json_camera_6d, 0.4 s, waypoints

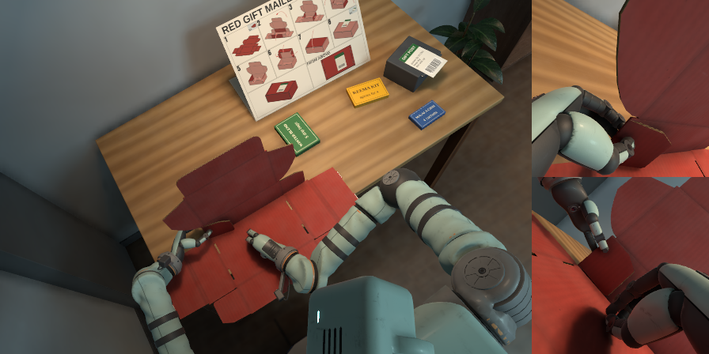R -34 172 1055, -35 0 94, -67 -70 -25, 0, tips 14 36 101, 18 47 105, 4 47 105. L -148 141 1042, 94 -26 24, 35 66 -66, 4, tips 14 -36 99, 17 -51 103, 3 -55 103. Base. Camera 1811, -12 -42 -90
{"right": {"position": [-0.034, 0.172, 1.055], "rotation": [-0.654, 0.714, -0.249, -0.669, -0.700, -0.249], "gripper": 0.000, "thumb": [0.014, 0.036, 0.101], "index": [0.018, 0.047, 0.105], "middle": [0.004, 0.047, 0.105]}, "left": {"position": [-0.148, 0.141, 1.042], "rotation": [-0.012, -0.706, -0.708, 0.353, 0.659, -0.664], "gripper": 0.004, "thumb": [0.014, -0.036, 0.099], "index": [0.017, -0.051, 0.103], "middle": [0.003, -0.055, 0.103]}, "base": [0.000, 0.000, 0.000]}

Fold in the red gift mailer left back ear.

{"right": {"position": [-0.031, 0.178, 1.064], "rotation": [-0.652, 0.717, -0.247, -0.676, -0.697, -0.238], "gripper": 0.035, "thumb": [0.014, 0.000, 0.106], "index": [0.017, 0.047, 0.106], "middle": [0.004, 0.048, 0.105]}, "left": {"position": [-0.139, 0.134, 1.046], "rotation": [-0.015, -0.713, -0.701, 0.501, 0.601, -0.622], "gripper": 0.006, "thumb": [0.013, -0.032, 0.103], "index": [0.017, -0.050, 0.104], "middle": [0.003, -0.052, 0.104]}, "base": [0.000, 0.000, 0.000]}
